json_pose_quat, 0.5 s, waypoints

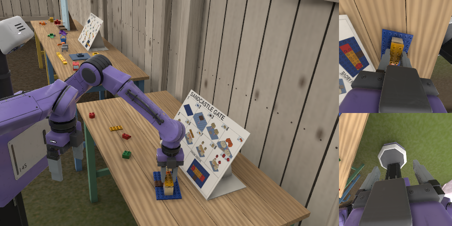R 341 -110 1010, 0 0 -100, 0 -100 0, 94. L 565 178 805, 0 0 -100, -91 -41 0, 31. Base. Camera 779 -699 1551, -22 86 -46, 96 28 6
{"right": {"position": [0.341, -0.110, 1.010], "rotation": [0.000, -1.000, 0.000, 0.000], "gripper": 0.094}, "left": {"position": [0.565, 0.178, 0.805], "rotation": [0.000, -0.839, 0.544, 0.002], "gripper": 0.031}, "base": [0.000, 0.000, 0.000]}

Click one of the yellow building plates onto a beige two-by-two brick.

{"left": {"position": [0.565, 0.178, 0.797], "rotation": [0.000, -0.841, 0.541, 0.000], "gripper": 0.021}}
